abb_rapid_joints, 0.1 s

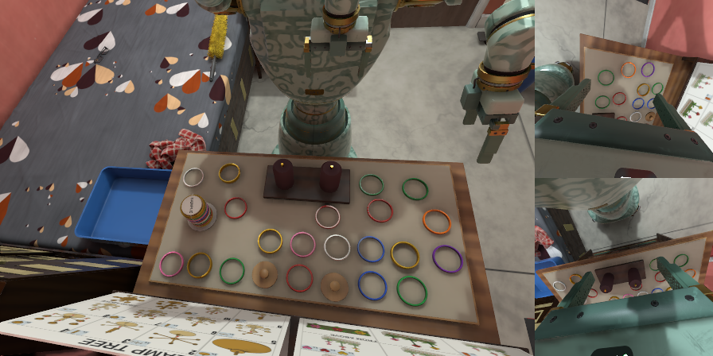R joints 138 2 -94 116 149 -88 133, 281 50 290, 0 0 -100, 0 100 0, 110. L joints 135 71 -111 127 125 -110 -3, 441 338 264, 26 13 -96, 97 -6 25, 110. Torso joints 261. Base. Camera 829 23 785, -45 -17 -88, -13 98 -12
T_ROB_R: MoveAbsJ [137.7,2.4,-93.7,115.7,148.9,-87.5,132.7], vmax, fine, tool0;
T_ROB_R: g_MoveTo 110.0;
T_ROB_L: MoveAbsJ [134.9,71.2,-110.7,127.4,124.5,-110.2,-2.7], vmax, fine, tool0;
T_ROB_L: g_MoveTo 110.0;
Set_torso [260.9];
Set_base [0.0,0.0,0.0];

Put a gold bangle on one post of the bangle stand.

T_ROB_R: MoveAbsJ [137.7,2.5,-93.7,115.7,148.9,-87.5,132.6], vmax, fine, tool0;
T_ROB_L: MoveAbsJ [128.8,69.4,-106.3,129.6,116.4,-105.1,-24.5], vmax, fine, tool0;
Set_base [0.1,0.2,0.0];
